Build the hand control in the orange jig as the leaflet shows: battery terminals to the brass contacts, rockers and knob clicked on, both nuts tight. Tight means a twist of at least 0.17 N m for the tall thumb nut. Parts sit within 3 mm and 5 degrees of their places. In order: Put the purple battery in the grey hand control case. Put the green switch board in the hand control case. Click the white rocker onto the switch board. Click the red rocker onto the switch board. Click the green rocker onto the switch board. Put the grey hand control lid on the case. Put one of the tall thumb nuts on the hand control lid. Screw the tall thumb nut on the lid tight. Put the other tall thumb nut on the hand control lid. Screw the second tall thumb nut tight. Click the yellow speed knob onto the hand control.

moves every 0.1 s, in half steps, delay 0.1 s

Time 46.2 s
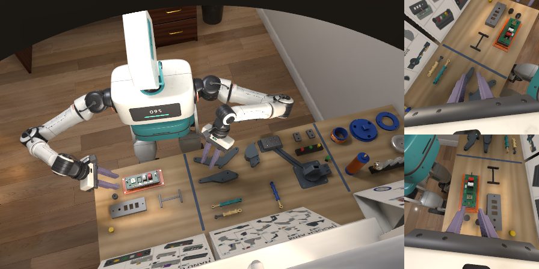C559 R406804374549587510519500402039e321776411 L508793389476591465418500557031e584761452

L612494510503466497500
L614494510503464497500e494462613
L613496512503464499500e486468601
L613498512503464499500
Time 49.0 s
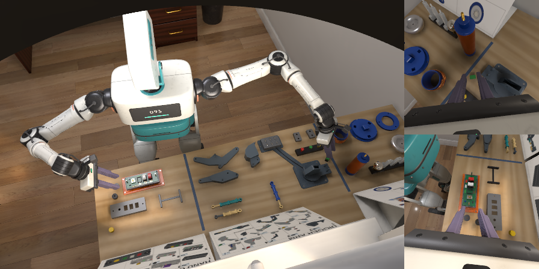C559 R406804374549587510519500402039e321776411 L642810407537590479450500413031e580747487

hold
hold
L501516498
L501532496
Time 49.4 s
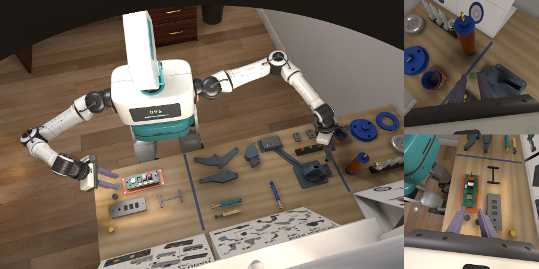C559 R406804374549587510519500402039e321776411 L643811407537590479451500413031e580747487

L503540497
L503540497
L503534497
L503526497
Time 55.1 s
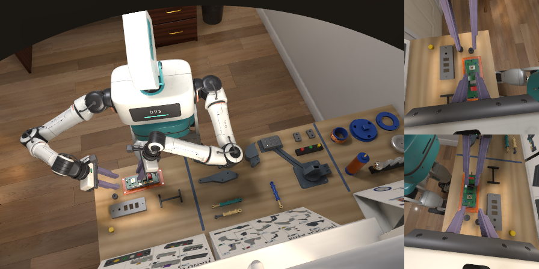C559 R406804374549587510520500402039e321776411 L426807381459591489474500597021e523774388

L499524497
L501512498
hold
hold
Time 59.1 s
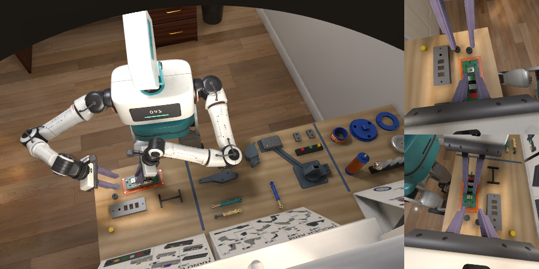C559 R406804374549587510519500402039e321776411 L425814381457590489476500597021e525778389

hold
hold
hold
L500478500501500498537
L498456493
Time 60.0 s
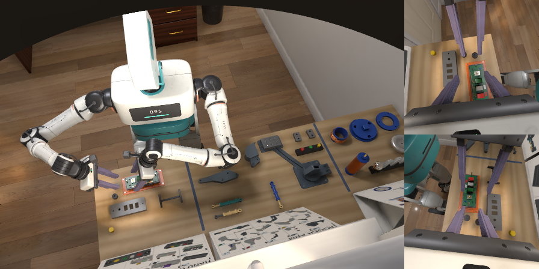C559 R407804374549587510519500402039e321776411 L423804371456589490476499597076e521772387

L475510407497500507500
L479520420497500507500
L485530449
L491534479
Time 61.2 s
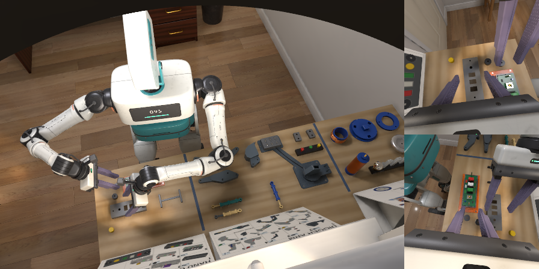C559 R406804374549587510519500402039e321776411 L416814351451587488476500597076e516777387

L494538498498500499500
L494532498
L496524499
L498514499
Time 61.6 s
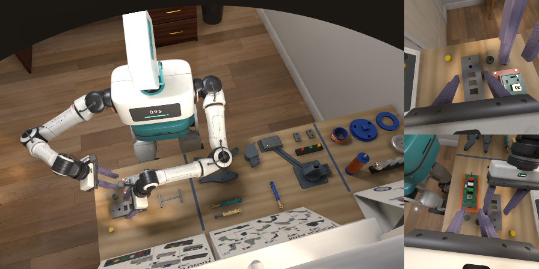C559 R406804374549587510519500402039e321776411 L415821351452587488476501597076e515780388

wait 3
L500500500500500500460
L500500500500500500460
L500500500500500500460
L500500500500500500460
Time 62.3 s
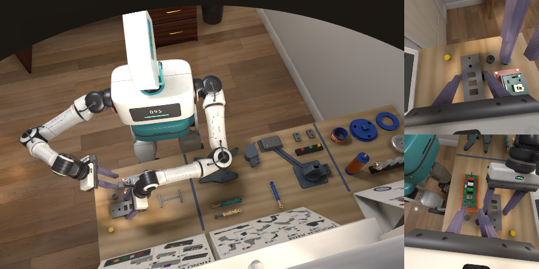C559 R406804374549587510519500402039e321776411 L415822351452587488476501597057e515780388

L500500500500500500490
L500500500500500500490
L500500500500500500490
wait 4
R500482500 L504478501
R500460500 L507456503
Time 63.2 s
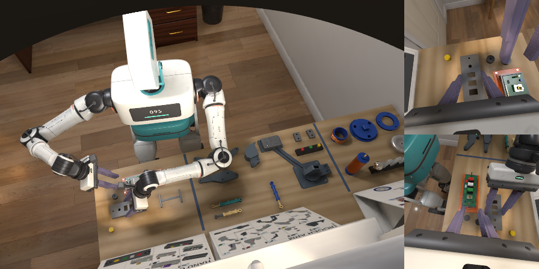C559 R406803374549587510519500402039e321776410 L416820351452587488476501597057e515780388

R502446501 L515436512
R502442501 L519428524
R500452500 L525436548
R500468500 L527454570e533492504
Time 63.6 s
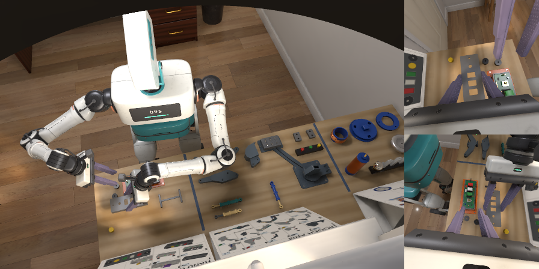C559 R407791373549587510519500402039e324774405 L420806356451586487476501597057e520773387

R502484501 L528476581e533508508
R500494500 L527494587
L524502584
L521506574
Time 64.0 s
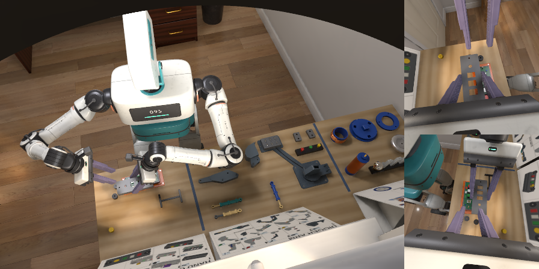C559 R407789374549587510520500402039e324773404 L426803374451586487476501597057e527775389

L515514551503500499500
L507522526
L503518510
L499510502
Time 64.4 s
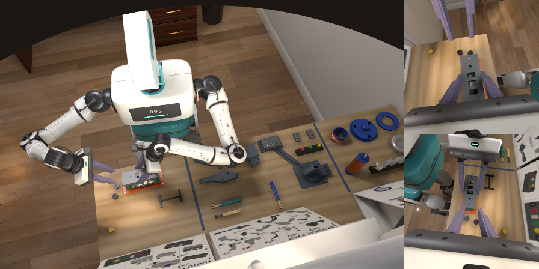C559 R407789374549587510519500402039e324773404 L428806382452587487476500597057e529777390

hold
hold
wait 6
L502504501
L502508501
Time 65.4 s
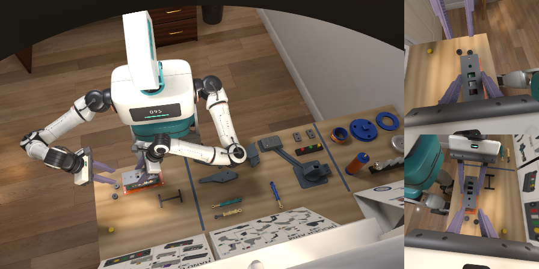C559 R407789374549587510519500402039e324773404 L428807381452587488476500597057e530778390

L500510500
L500512500
L500512500
L500512500
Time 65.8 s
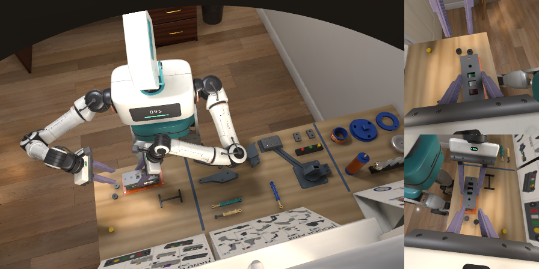C559 R407789374549587510519500402039e324773404 L428809381452587488476500597057e530779391

L500510500
L500510500
L500510500
L500510500
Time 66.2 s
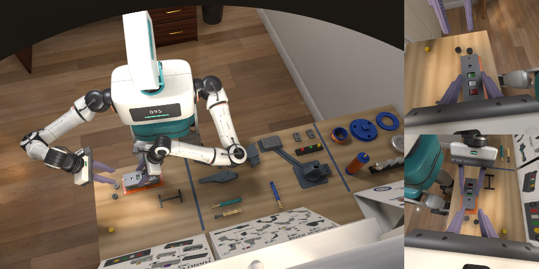C559 R407789374549587510519500402039e324773404 L428812382452587488476500597057e530781392

L500510500
L500512500
L500512500
L500510500
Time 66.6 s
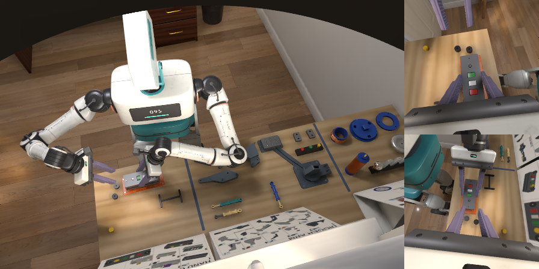C559 R407789374549587510519500402039e324773404 L428814382452587488476500597057e531782392

L500508500
hold
hold
L500500500502500501518
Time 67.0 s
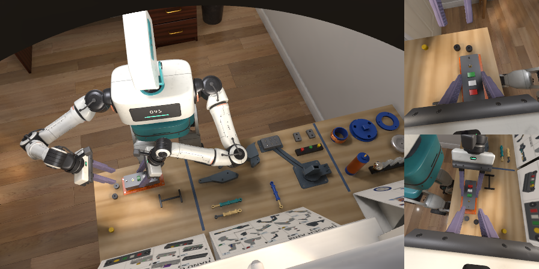C559 R407789374549587510519500402039e324773404 L428815381452587487476501597057e531782392

hold
hold
hold
hold
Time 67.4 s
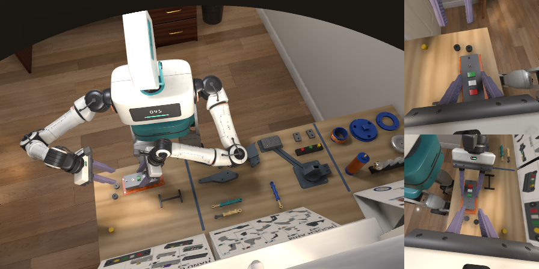C559 R407789374549587510519500402039e324773404 L428815381452587488476500597071e531783392

hold
hold
hold
R497506501498494506504 L500476500
R495514502494486511500 L504454500500498500500
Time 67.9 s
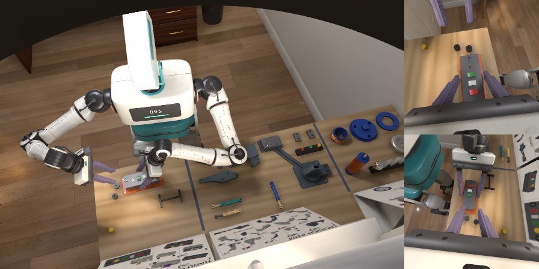C559 R406790374547587510521500402039e325774403 L428813381451587488476500597075e531782392

R494522504492478516500e511494481 L528444493498494499500
R492526504490474520500e510484480 L556446487500490500500
R492526504488474521500e509478482 L581462483500486500500
R492526505488472521500e508474484 L593480479500482500500
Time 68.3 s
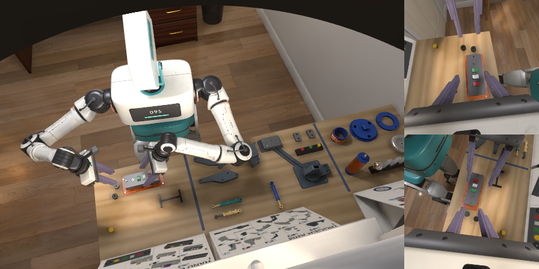C559 R405795374533594511539497408040e327771399 L439803379452586484469500595075e539776394

R490528505487472523500e508470484 L599490479500482500500
R490528503487472523500e508470484 L602494478501482498500
R490526503488472521500e510470485 L600500478501482498500
R489526502488474521500e512470485 L600504478500482500500
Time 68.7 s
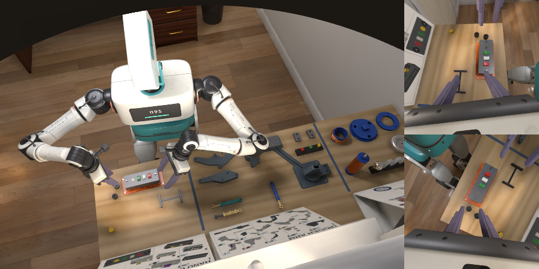C559 R403801375515599507558497419043e329764396 L461801374455586477456500590075e557776405

R491526501488474521500e509472486 L602506478502480501500
R493526502491476518500e511476487 L599508479501480498500
R495532502493484512500e504486495 L593510479501482498500
R497536501496492505500 L584510480500486500500
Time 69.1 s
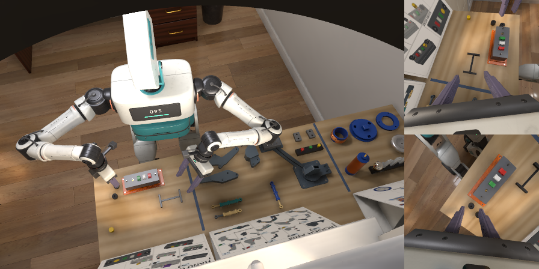C559 R401807376501600501571500430043e331760394 L482803370458586471443500582075e571775421

R498524499 L567510487500488500500
R498510499500500500500 L545506489501492498500
R500502500 L521502495501496498500
L507502498
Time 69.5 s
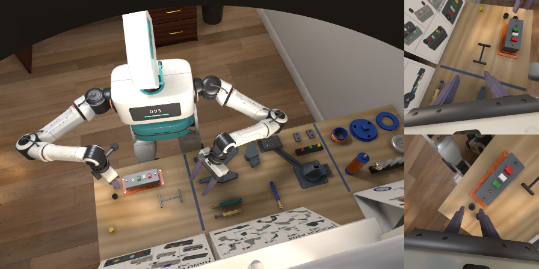C559 R401811376500600500572500430043e330761394 L493804367460587469438500579075e576774430

hold
L500500500
R500502500
R502516501
R502530501
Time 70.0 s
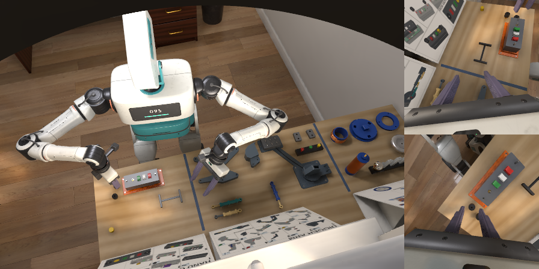C559 R401812376500600500572500430043e330761394 L493804367461587469438500579075e576774430

R500536500
R500536500499498502500
R500530500
R500524500500500500500
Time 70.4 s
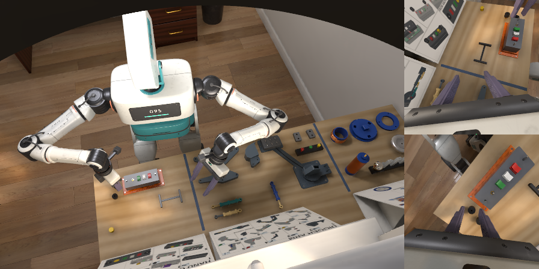C559 R401819376499600500573501431043e330764395 L493804367461587469438500579075e576774430

hold
R500504500
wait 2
R500500500500500500460
R500500500500500500460
R500500500500500500460
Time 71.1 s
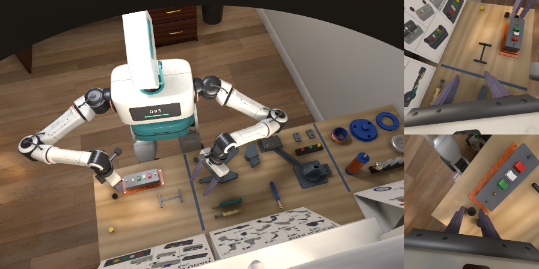C559 R401821376500600500572500431043e330765395 L493804367461587469438500579075e576774430

hold
R500500500500500500471
hold
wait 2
R500478500
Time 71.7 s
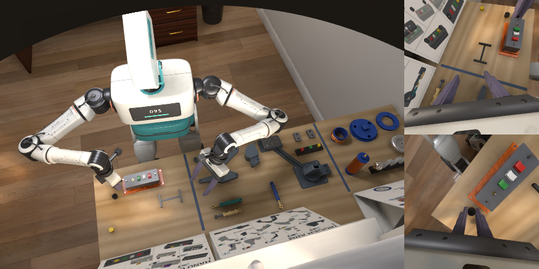C559 R401821376500600500572500431023e330765395 L493804367461587469438500579075e576774430

R503452499
R514432503500496500500
R528426506500490500500e526456469
R553440513500484500500e544448457 Le500500500
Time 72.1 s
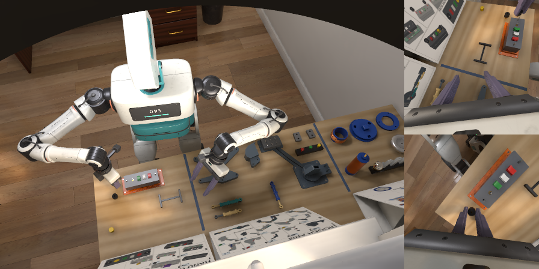C559 R403810376500600500574500432023e333759391 L493804367461587469438500579075e576774430

R574460519500476500500e562448448
R589482520500472500500e577464443
R594494522501470498500e589478446
R594500522501470498500
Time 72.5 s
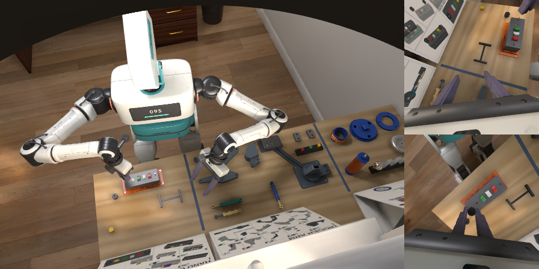C559 R420803380499600500585500447023e349751379 L493804367461587469438500579075e576774429

R592500522501470498500
R589500520501472498500
R578502519501476498500
R553512513498484499500
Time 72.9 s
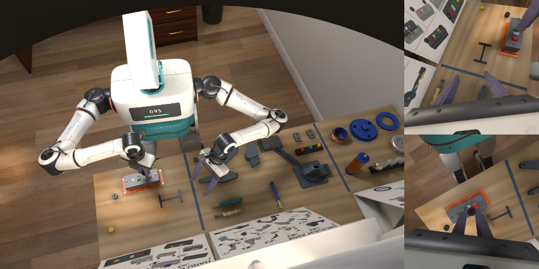C559 R439803385499600500594501467023e369750371 L493804367461587469438500579075e576774429

R526520505498490499500
R508516501501496498500
R502508501
R500504500
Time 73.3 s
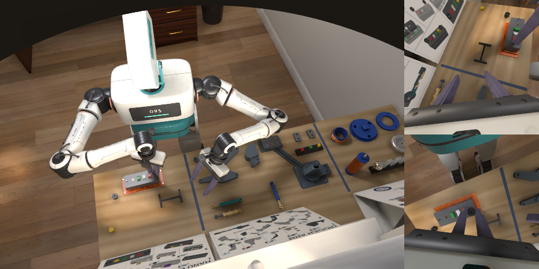C559 R445806386500600500596500473023e373751370 L493804367461587469438500579075e576774430

hold
hold
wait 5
R502502501
R502504501
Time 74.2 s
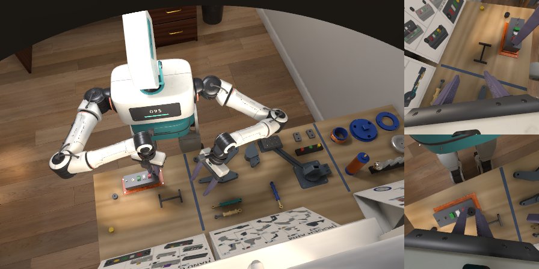C559 R445806386500600500596500473023e373751370 L493804367461587469438500579075e576774430

R500508500
R500510500
R500510500
R500510500
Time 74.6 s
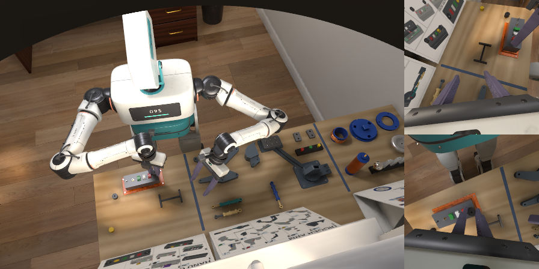C559 R445808386500600500596500473023e373752370 L493804367461587469438500579075e576774430

R500510500
R500508500
hold
hold
R500500500500514500500
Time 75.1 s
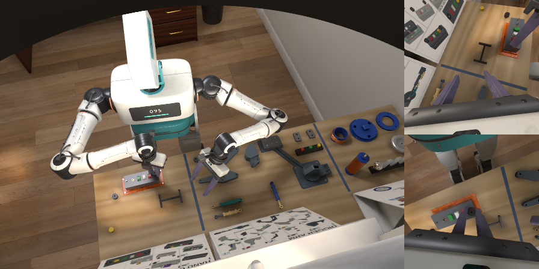C559 R445809386500600500596500473023e373753370 L493804367461587469438500579075e576774430

R500498500500534500500
R500498500500562500500
R500498500500586500500
R498498499500598500500e495482502
